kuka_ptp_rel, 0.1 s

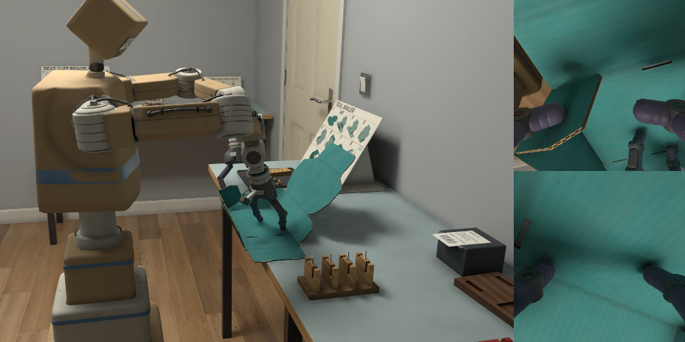R joints 98 6 -111 81 -56 -5 45, 487 -59 19, 28 18 -94, -52 86 1, 72, tips 0 -44 146, 0 44 146. L joints 97 24 -102 87 -62 14 -38, 436 114 52, -1 -35 -94, 97 -24 8, 50, tips 0 33 131, 0 -33 131. Torso joints 441. Base. Camera 82 -1463 589, 24 93 -27, 97 -24 2

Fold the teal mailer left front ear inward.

R: GRIP(76.0)
L: PTP_REL {A1 0.40, A2 -2.02, A3 -0.90, A4 -1.32, A5 0.91, A6 0.65, A7 -5.08}
L: GRIP(47.9)
